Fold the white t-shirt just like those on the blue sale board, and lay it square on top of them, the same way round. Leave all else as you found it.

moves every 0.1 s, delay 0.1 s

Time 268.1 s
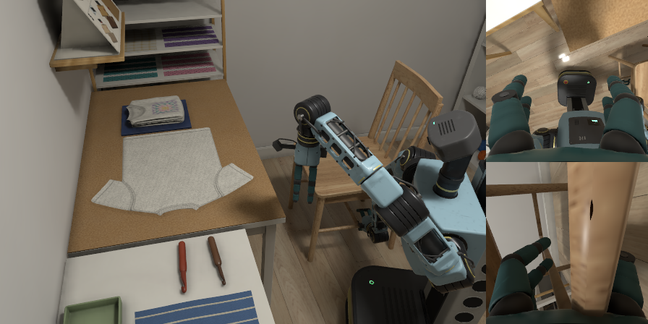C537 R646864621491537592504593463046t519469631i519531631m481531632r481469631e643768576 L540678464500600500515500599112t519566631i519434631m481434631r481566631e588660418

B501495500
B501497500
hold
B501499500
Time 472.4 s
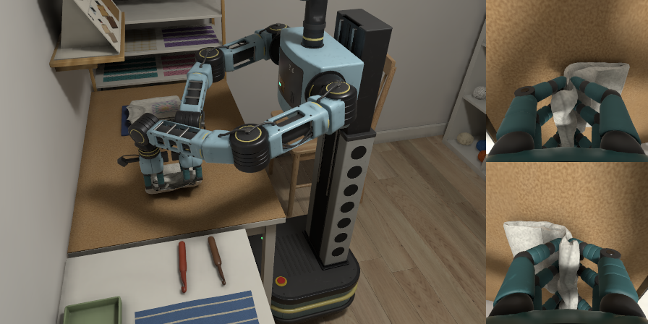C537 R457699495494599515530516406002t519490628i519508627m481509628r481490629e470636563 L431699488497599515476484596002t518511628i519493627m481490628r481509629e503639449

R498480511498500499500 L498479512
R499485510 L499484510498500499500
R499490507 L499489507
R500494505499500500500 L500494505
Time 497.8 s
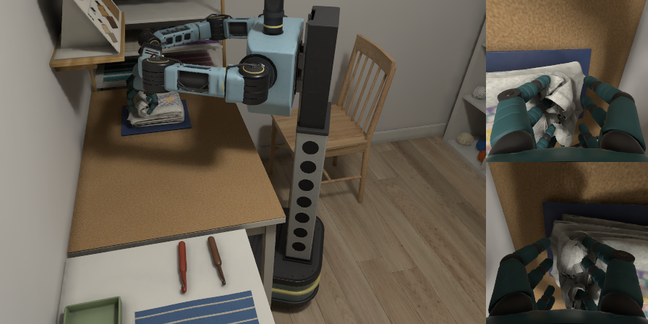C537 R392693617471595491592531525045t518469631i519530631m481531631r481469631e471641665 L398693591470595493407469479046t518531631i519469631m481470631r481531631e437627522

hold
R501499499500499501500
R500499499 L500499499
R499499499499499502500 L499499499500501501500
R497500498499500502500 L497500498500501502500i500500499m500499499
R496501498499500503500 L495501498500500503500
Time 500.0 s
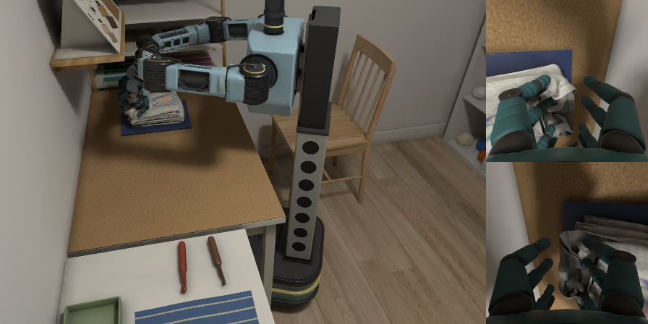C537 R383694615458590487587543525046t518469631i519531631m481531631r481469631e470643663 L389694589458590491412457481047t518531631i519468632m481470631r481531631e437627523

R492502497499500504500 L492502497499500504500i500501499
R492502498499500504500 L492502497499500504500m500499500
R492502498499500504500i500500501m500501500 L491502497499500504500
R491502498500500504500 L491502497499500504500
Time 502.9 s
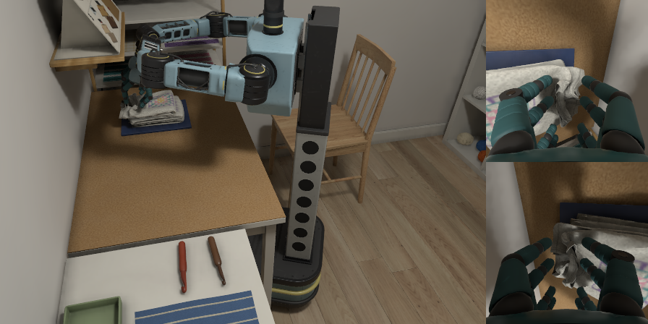C537 R388685616465593490590537525042t518471631i519529631m481528631r481472631e471639665 L395685590464593492409463480041t518529631i519471631m481471631r481528631e437623521

R519502504502500491500 L519502504502500491500
R516502503502500493500 L516502503502500493500
R513502502501500494500 L512502502502500495500
R509502501 L509502501501500496500
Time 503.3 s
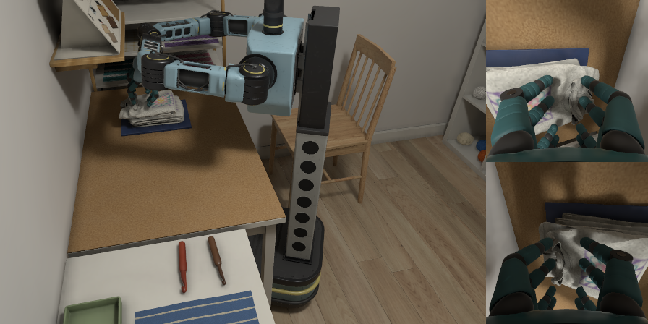C537 R394686618474596492593527526038t518473631i519527631m481527631r481474631e471638666 L401685592473596494406472479039t518528631i519472631m481472631r481528631e437624521

hold
hold
hold
hold
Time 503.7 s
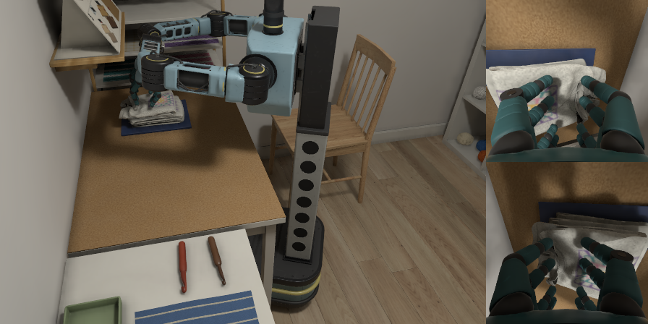C537 R396686618477597493593524526039t518472631i519527631m481527631r481473631e471638667 L403686592476597495405476479039t518528631i519472631m481472631r481528631e437625521

R503499500 L503500499
R505499501t500501500i500499500m500499500r500501500 L505500500t500499500i500501500m500502500r500498500
R509499502501500499500m500500501r500500501 L508499501501500499500m500501500r500499500
R513499502501500498500m500499500r500501500 L512499502m500501500r500499500
R518499503501500497500 L518499503501500498500
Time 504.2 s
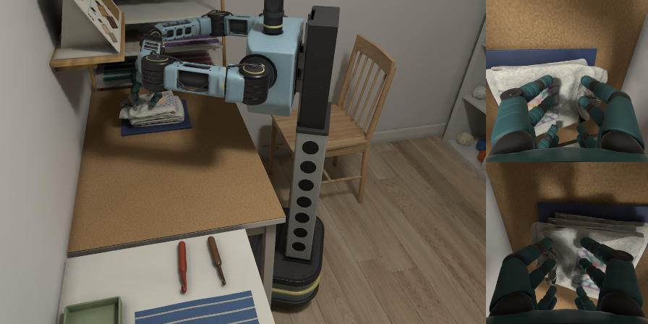C537 R398686619477597493594524526038t518473631i519527631m481527631r481473631e472638668 L404686592477597495405476479038t518527631i519473631m481473631r481527631e437625521

R522499504501500497500t500501500i500499500m500498500r500502500 L522500504501500497500t500499500m500501500r500499500
R525499505501499497500m500499500r500501500 L526500505i500501500
R526500505501499497500 L527500505501500497500m500501500r500499500
R526500505501499496500 L527500505501500497500i500501500m500501500
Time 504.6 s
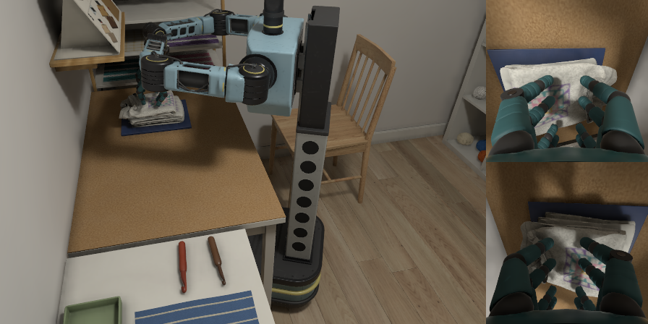C537 R403686620480598494594521527036t518474631i519526631m481526631r481475631e474638671 L410686594479598496405479478037t518526631i519473631m481473631r481526631e437625521

R527500505501500496500 L527500505501500496500
R528500506501500496500 L528501505501500496500
R530502506t500501500i500499500m500499500r500502500 L529502506t500499500m500501500r500499500
R529504506501500497500r500501500 L529504505500500497500i500501500
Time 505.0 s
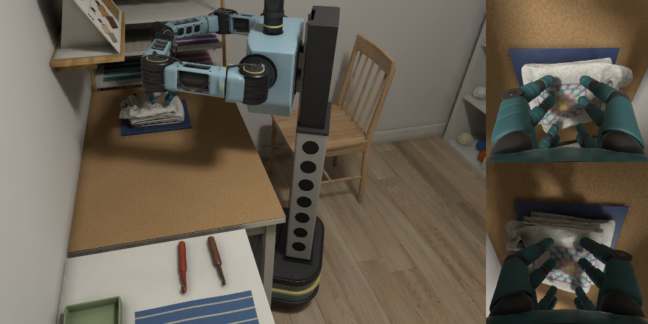C537 R411686622483598495595518527036t518474631i519526631m481526631r481475631e478638675 L418686596482598497404482478036t518526631i519474631m481474631r481526631e437625521

R526506505501500497500r500500501 L527506505500500497500
R520509503r500499500 L521510503
R513513502500500498500 L514513502501500498500
R508516501500500498500 L508516501
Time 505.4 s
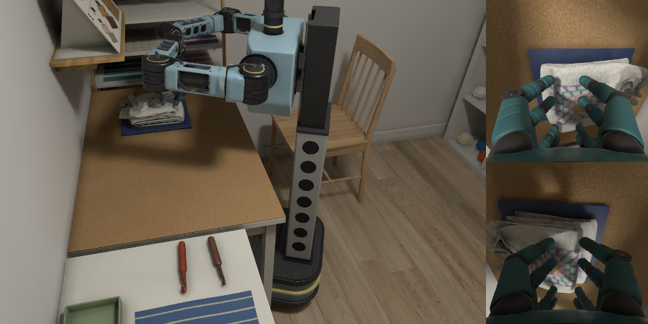C537 R420688624486599496595515527034t518475631i519525631m481525631r481475631e482639679 L426688598485599497404485478035t518525631i519474631m481475631r481525631e437626523

R505517500 L504517500
R503514499 L502515499
R502511499 L501511499
L501506499
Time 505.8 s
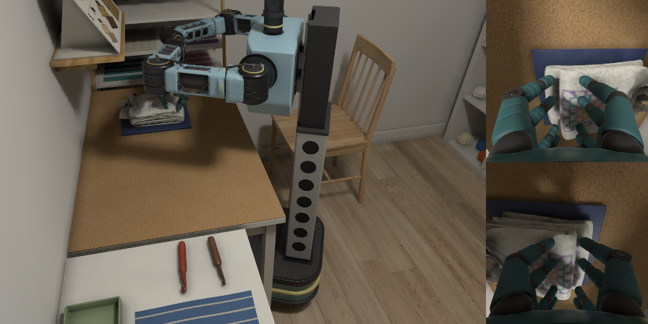C537 R422694624487599496595513527034t518475631i519525631m481525631r481475631e484641680 L428694598486599498403486478034t518525631i519475631m481475631r481525631e437629523

hold
hold
L501500499
hold
hold
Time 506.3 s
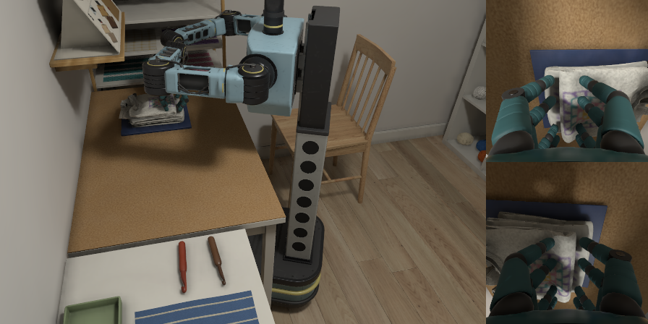C537 R422695624487599496595513527034t518475631i519525631m481525631r481475631e484641680 L428695598486599498404486478034t518525631i519475631m481475631r481525631e437629523

R500500499
R500501499 L501501499t501500500
R500502499 L500502499
R501502499 L500503499
R501502499
R501502499 L500502499
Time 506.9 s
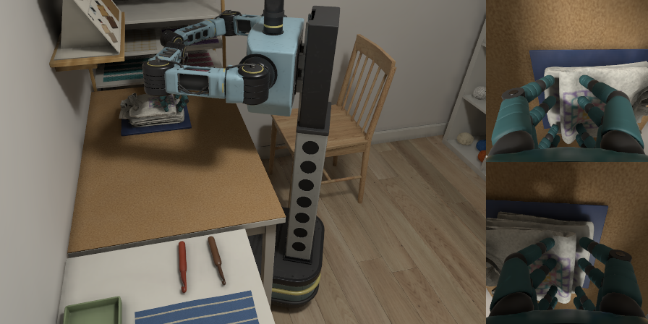C537 R421695624487599496595513527034t518475631i519525631m481525631r481475631e484642680 L428696598486599498404486478034t519525631i519475631m481475631r481525631e437630523

R500503499 L501502499
R500503499
L501501499t499500500
hold
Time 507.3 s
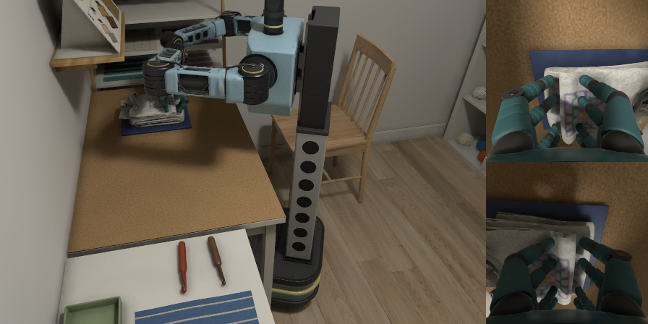C537 R421696624487599496595513527034t518475631i519525631m481525631r481475631e484642679 L428696598486599498404486478034t519525631i519475631m481475631r481525631e437630523

R501501499 L500501499
hold
L500501499
R501501499t501500500 L501501499
L501501499
hold
R500501500
Lt501500500
hold
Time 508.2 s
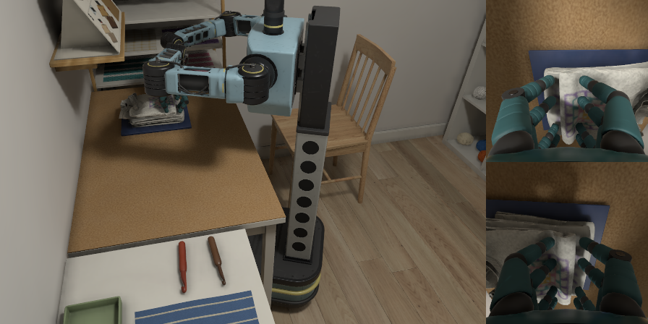C537 R421697624487599496595514527034t519475631i519525631m481525631r481475631e484642679 L428697598486599498404486478034t518525631i519475631m481475631r481525631e437630523

hold
Rt499500500
R501501499500500501500 L500501499499500501500
R501502499500500503500 L500502499499500502500
R501502499499500504500r500500501 L501503499498500503500
R501502500499501505500 L501502499499500504500
R501502499499500505500t500503499i500495499m500495499r500505499 L501502499499500505500t500497499i500504499m500505499r500495499
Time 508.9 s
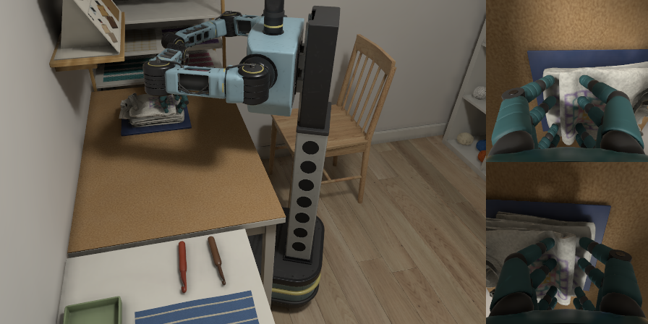C537 R421697624485599495595516527034t518475631i519525631m481525631r481475631e484642680 L428697598484599497404484478034t519525631i519475631m481475631r481525631e437630524

R500502499499500505500t500511497i500484495m500484495r500516495 L499501499499500505500t500490497i500514496m500515495r500485495
R498501499499500505500t500519494i500472489m500472489r500528489 L498500499499500505500t500482494i500526491m500527490r500473490
R497500499499500505500t500525489i500465481m500465481r500536481 L498500499499500504500t500475489i500535482m500535481r500464481
R498499499499500504500t500520491i500472485m500472484r500529484 L498500499499500504500t500479491i500529484m500529484r500470483
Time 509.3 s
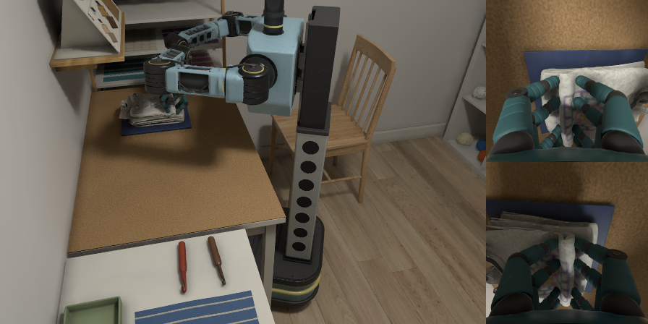C537 R421698624479598494594521527011t518484628i519512627m481512627r481487628e486643682 L427698598479598495405479478014t519516628i519486628m481487628r481514628e437630525

R497499498499500503500t500515494i500481490m500478489r500524487 L498500498499500503500t500485494i500520490m500523488r500476487
R497500498500500502500t501517493i500478488m500475486r500527484 L497500498t499484493i500522488m500525486r500474485
R496500498r500528483 L496500498r500473485
R496500498500500501500t500518491i500475485m500473484r500529482 L496500498500500501500t500482492i500525486m500527484r500471483
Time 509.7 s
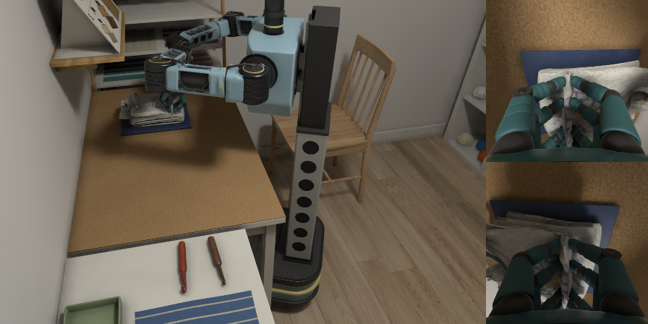C537 R420697624476597493593525527003t518488628i519508626m481508627r481489628e487643682 L427697598475597494406475479003t519511627i519492626m481491627r481510627e437629526

R496500498t500519491r500530482 L496500498t500482491i500525485m500527483r500471482
R496500498m500473483 L496500498t500481491
R497500498i500474484 L496500498i500526483m500528482r500470481
Rm500472483r500531481
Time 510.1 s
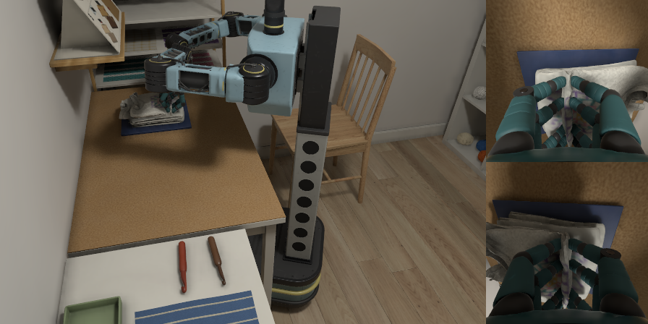C537 R419697624475597493593526527003t518489628i519508627m481508627r481489629e486643681 L426697598475597494406474479002t519511628i519492627m481491627r481510628e437629526

Rt500520490 L498501498t500481490
Rm500472482r500531480
L499501498
R499501499i500473483
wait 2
